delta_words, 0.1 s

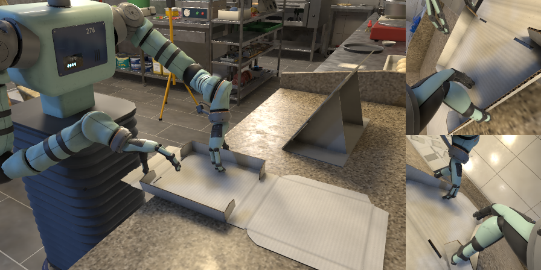R -112 458 699, 43 90 -12, 86 -44 -24, 81, tips 13 -12 103, 18 86 105, 4 89 105. L 55 491 804, 33 93 15, 31 -25 92, 65, tips 11 1 105, 16 -76 105, 3 -76 105. Base. Camera 516, -1 45 89, 100 1 0

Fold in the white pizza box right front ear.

R right 14 down 2 near 16 cw 1t500502500i500502500 L right 2 down 9 away 2 tipaway 2 tipright 1 close 2t502497501i502499501m500498500 B500500500
